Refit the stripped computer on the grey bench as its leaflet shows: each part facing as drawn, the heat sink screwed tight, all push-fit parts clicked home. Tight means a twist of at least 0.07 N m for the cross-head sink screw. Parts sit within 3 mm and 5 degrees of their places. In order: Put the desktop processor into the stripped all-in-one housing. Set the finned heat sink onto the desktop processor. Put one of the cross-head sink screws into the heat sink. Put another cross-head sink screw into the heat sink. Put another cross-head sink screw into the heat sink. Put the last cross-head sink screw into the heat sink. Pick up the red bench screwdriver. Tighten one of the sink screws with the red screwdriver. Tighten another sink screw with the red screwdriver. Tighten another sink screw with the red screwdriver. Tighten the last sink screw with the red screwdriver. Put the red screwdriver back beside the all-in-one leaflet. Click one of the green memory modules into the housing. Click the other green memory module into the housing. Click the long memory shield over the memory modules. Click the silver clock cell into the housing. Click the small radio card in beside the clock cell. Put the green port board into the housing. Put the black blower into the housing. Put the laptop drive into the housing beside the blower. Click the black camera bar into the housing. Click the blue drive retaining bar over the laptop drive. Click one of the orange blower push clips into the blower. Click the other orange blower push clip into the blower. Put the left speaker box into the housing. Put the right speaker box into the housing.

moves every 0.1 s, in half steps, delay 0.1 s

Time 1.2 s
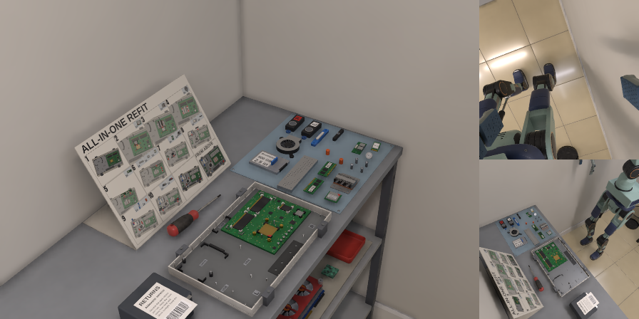C536 R682695539500600500564500577138e680578465

hold
B503501500
B512504502
B523508503
B535512505
B544515506
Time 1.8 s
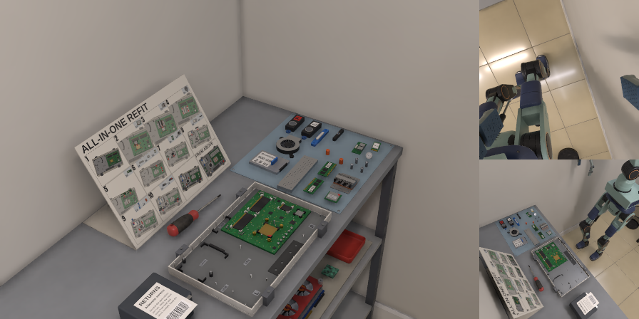C536 R673695542499600500563500578138e671578468

B552517507
B556519508
B560520509
B560520508
B559520508
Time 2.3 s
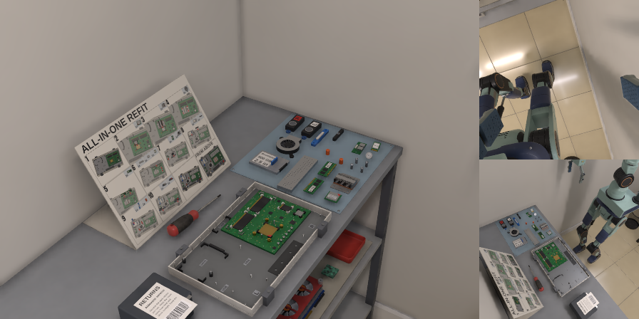C536 R639695553500600500561500580138e640578479

B554519508
B548516507
B539513505
B529510504
B518506503
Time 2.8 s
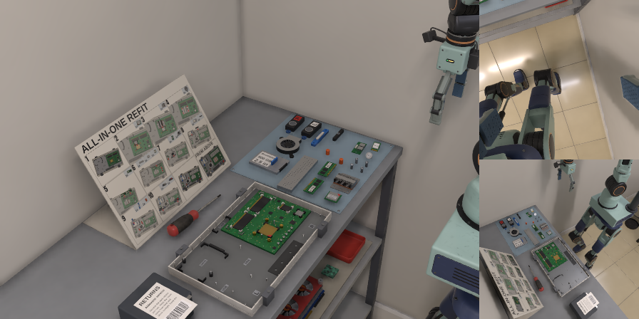C536 R612695561500600500559500581138e615578487

B508502501
hold
hold
hold
hold
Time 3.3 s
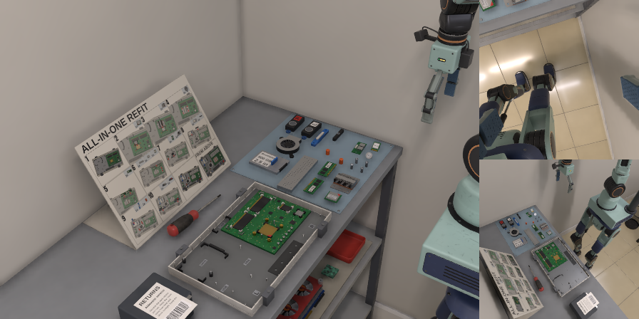C536 R611695562500600500559500581138e613578488

hold
hold
R466498495502498503500
R430494491505494504500
R405490484506492505500
R397490483508492507500
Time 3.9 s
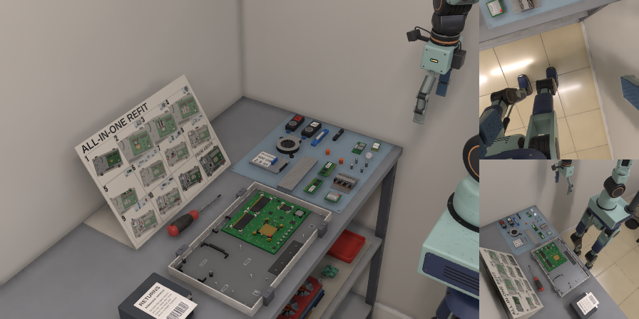C536 R601694560498600502556499583138e614578485

R392492484508492507500
R392492484506490508500
R391490485507490510500
R391490485507490510500
R389490484506490508500
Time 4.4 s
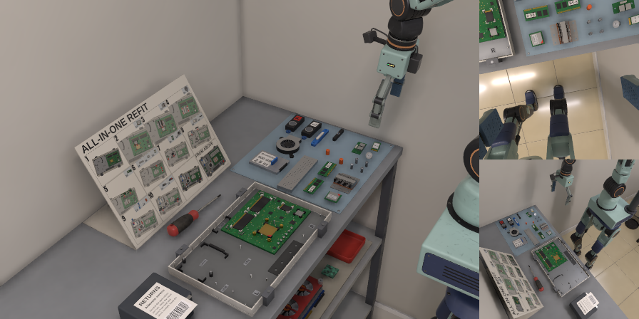C536 R571692556492599509549496587138e613578483

R392492484504492509500
R392492484506492511500
R392490484507490510500
R392490484507490510500
R392490484506492511500
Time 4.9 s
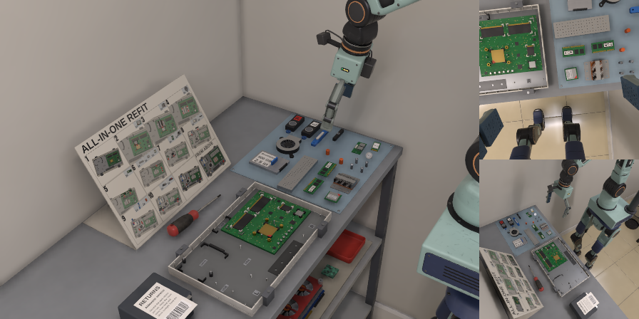C536 R541689551484598514542494591138e605579487

R392490484506492511500
R389490484506490511500
R391492485506490508500
R393492486506490508500
R395490484506492511500
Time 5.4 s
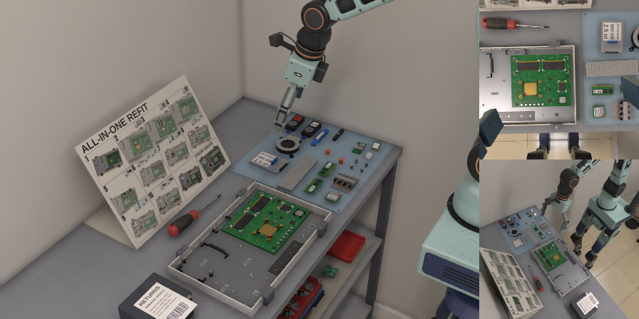C536 R512687547476595518535492593138e592582491

R399490484506492511500
R415492487504492509500
R436496491503494508500
R465498494
R490498497
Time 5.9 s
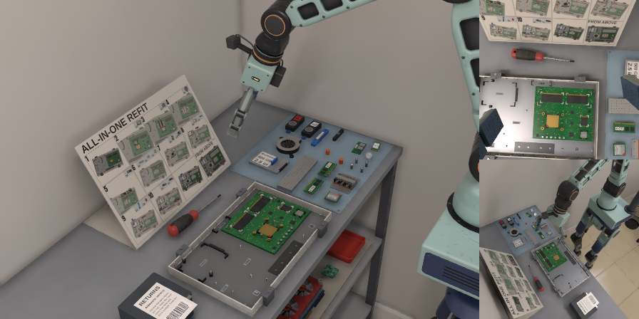C536 R489685543468593519529490595138e583585494

hold
hold
hold
hold
R531510504497504492500
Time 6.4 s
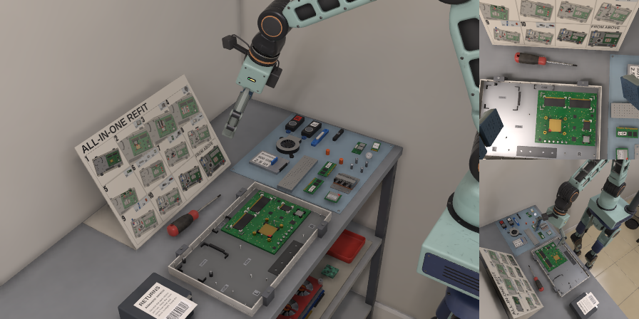C536 R488685543467593519529490595138e583585493

R564520509493510488500
R588526510488514484500
R596528510485516481500
R601532511484516479500
R600532509484516479500
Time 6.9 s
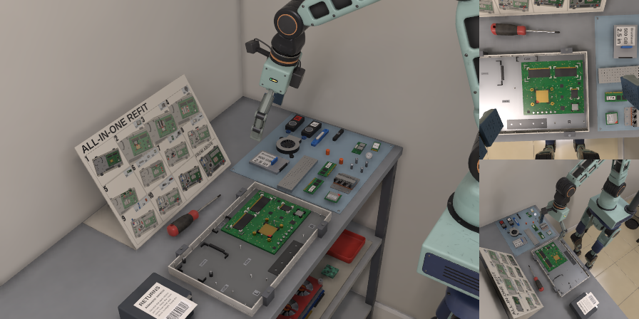C536 R511692546484598512540495592138e588583494

R598530510485516481500
R593528510487516483500
R579524508486514485500
R560518507489510488500
R532510503494504492500
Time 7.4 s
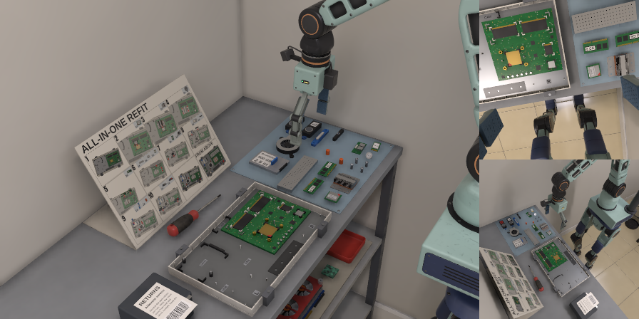C536 R534699548498600501551500586138e590583497

R510504500
hold
hold
R517498522
R536498543
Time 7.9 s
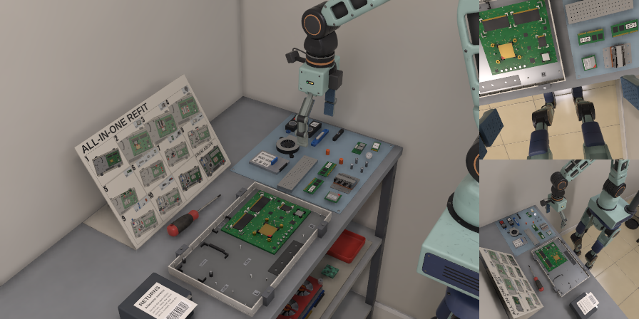C536 R537699550500600500551500586138e590583497

R552496558
R560496565
R563496570
R561498570
R561498570
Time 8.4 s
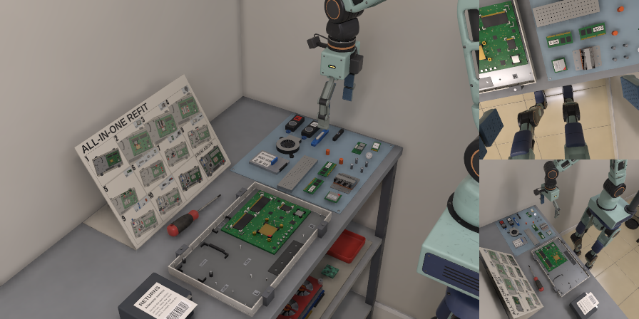C536 R552698567500600500551501586138e592584503

R563498570502500499500
R561496567
R557496562
R544498552
R533500540
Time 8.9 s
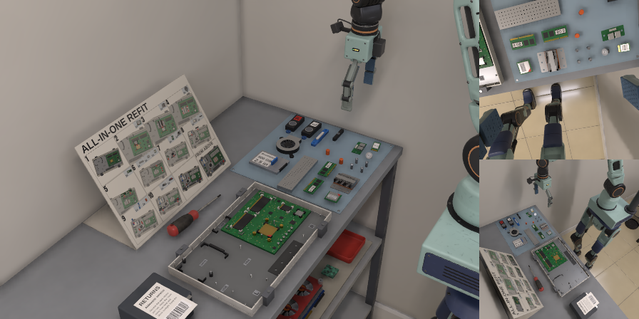C536 R567697584500600500551500586138e593587512

R520498523
hold
hold
hold
R500532500498500497460
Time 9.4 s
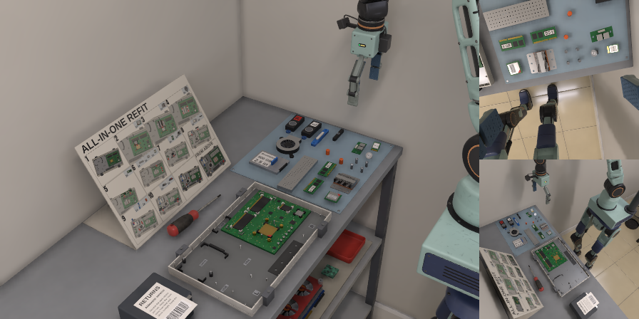C536 R570697587500600500551500586138e594587513

R500566500497500492460
R498592501494500489460
R499598498494500489460
R499602496494500489460
R494596489494500489460
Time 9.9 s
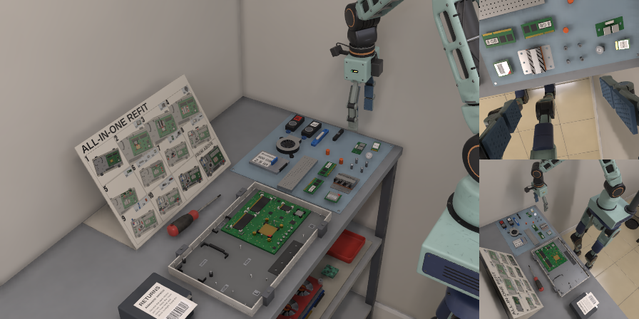C536 R570721587509599495551500586086e584597525

R475570467494500489464e447536516
R452540441494500489500
R439516423494500489500
R435508419493500488500
R440516425493500488500
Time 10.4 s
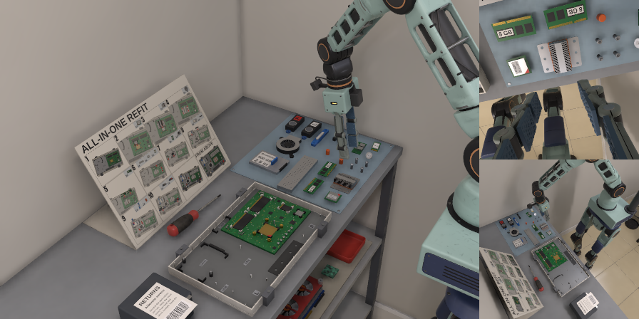C536 R558732571520597488552500586050e571602523

R447536434493500488500
R470562460492500489500
R489582486493500490500
R499576498
R500552500499500498500
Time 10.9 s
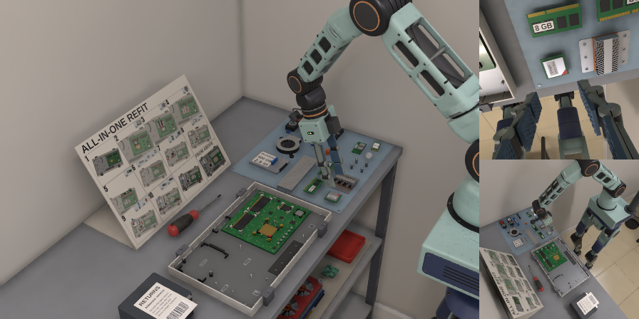C536 R550748562530594483551499586050e558615526

R502526499
hold
hold
hold
R500500500
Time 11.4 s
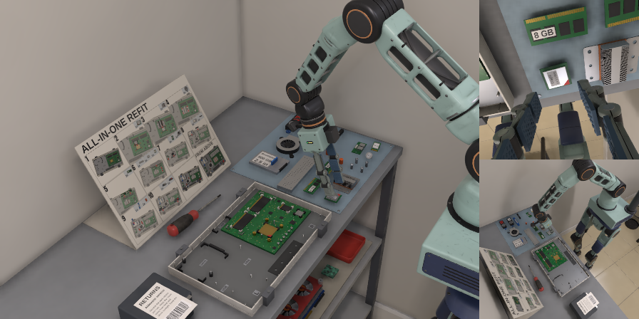C536 R550751562530594483551499586050e557617527

R500504500
R501518502
R501532502
R503534500
R502528499
R500516500
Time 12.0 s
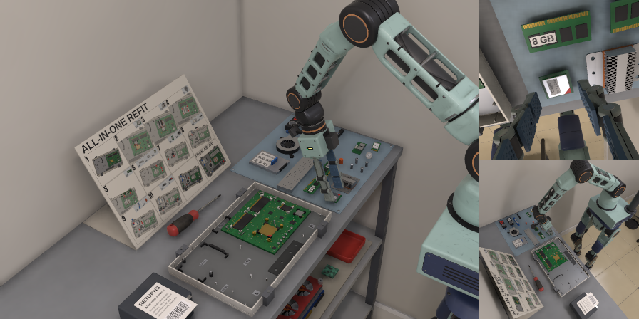C536 R551757562530594483551499586050e555622529

hold
R500500500
hold
R500500500498500501470
hold
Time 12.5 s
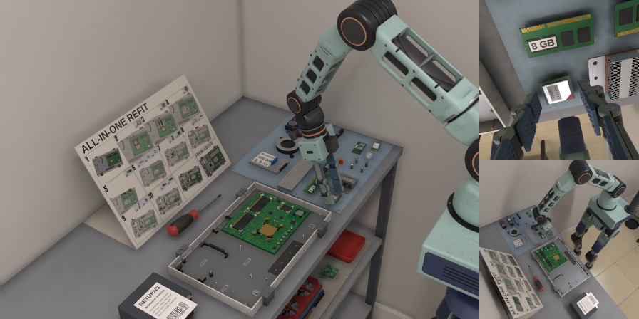C536 R551759562529594482551500586050e555622530

hold
hold
hold
hold
R499494498500502500500
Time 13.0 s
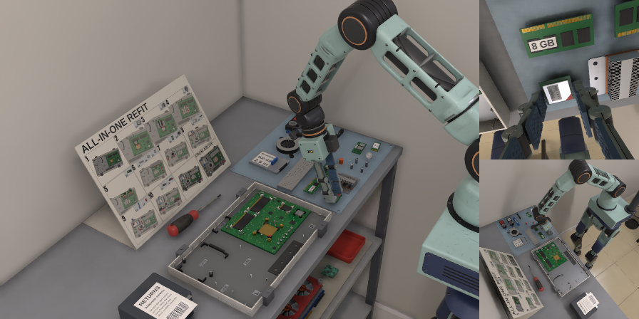C536 R551759562529594482551500586036e556622530

R499468498500504500500
R494444495500510500500
R473444481500532500500
R452460466499556498500
R437478457499568498500
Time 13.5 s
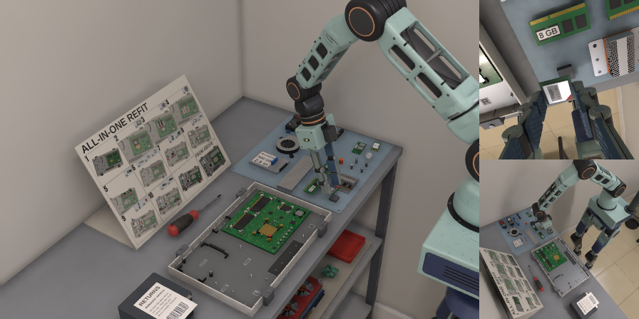C536 R545748558524594476571500571036e558616526

R432494451500568500500
R430500448500568500500
R430500451498568501500
R431500452500568503500
R431500452500568503500
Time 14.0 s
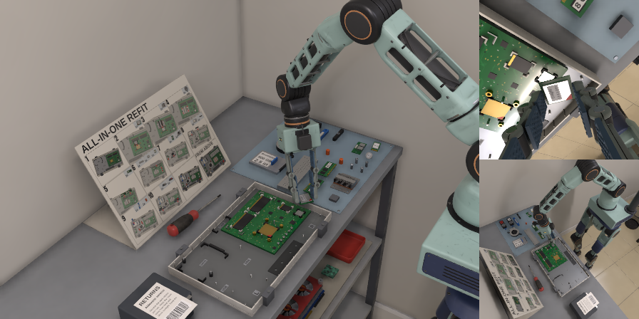C536 R526747544505594466599499514036e555615521

R430500451501568502500
R431500452500568500500e488488464
R432506454500568500500e486492463
R437514457501562502500e487496470
R458528472500544503500e487506487
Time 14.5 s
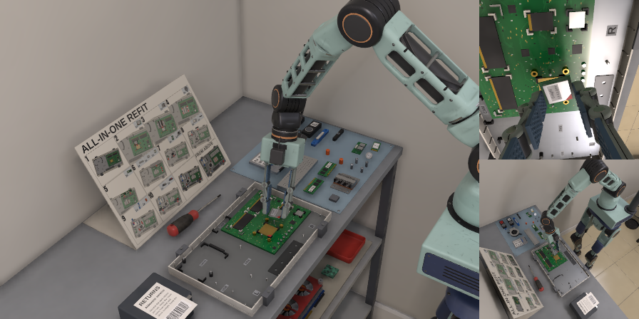C536 R508748531485594470588499452036e551612512

R480536487500524503500
R496528498
R500508500500502500500
hold
hold
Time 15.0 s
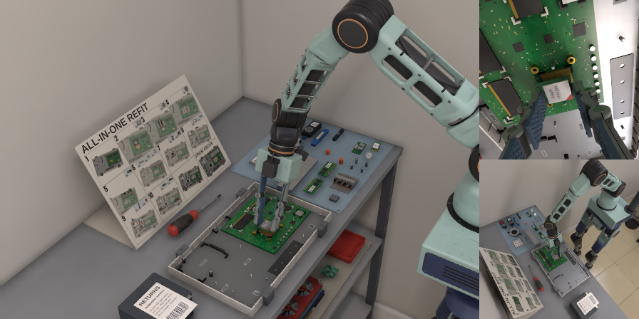C536 R505753529481594472582500443036e550615512

R503502500500498500500
R504504499500496500500
R504510499
R502516499
R500518500
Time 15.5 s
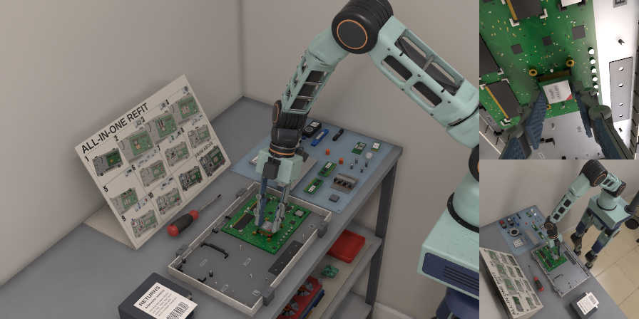C536 R506756529481594471583500444036e549616513

R500514500
R500508500
hold
hold
R500504500500500500510
hold
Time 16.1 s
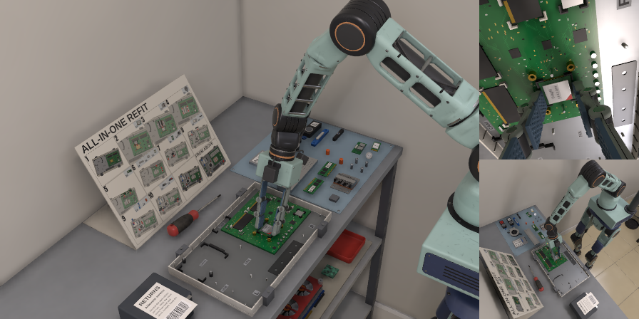C536 R506757529481594471583500444036e549617514

hold
hold
R503484500502498499500
R505454504502494499500
R523440520503478498500
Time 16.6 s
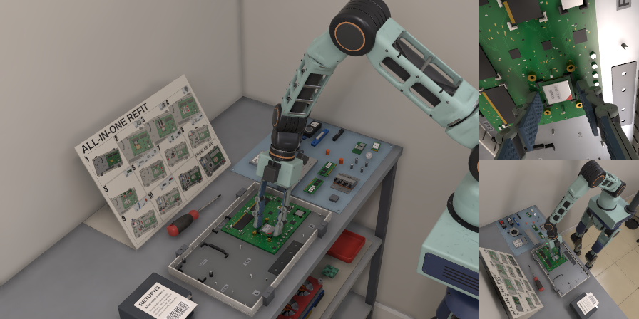C536 R506755529482594472584500445047e550614512

R553454543508456494500
R573476563512440493500
R582492571514434495500
R584498574515434496500
R583500573514434499500
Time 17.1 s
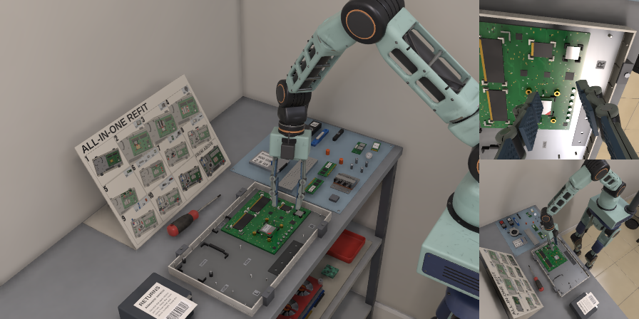C536 R523746544498597476599500490047e555610515

R583500573516434501500
R583502573514434502500
R582500571514434505500
R582500571514436505500
R581500569513438507500
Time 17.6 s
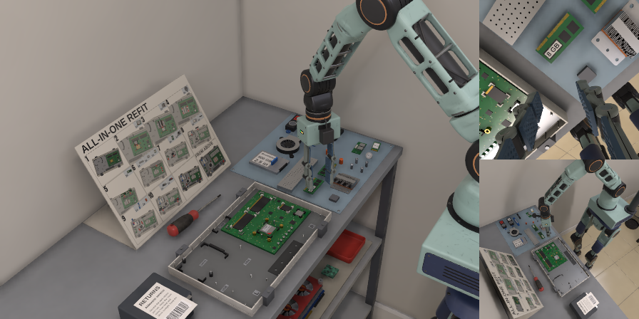C536 R545746564504600491587501550047e566606524

R578502569512438509500
R565510556508450507500
R541524534505470504500
R518526517503486500500
R506514505500496500500
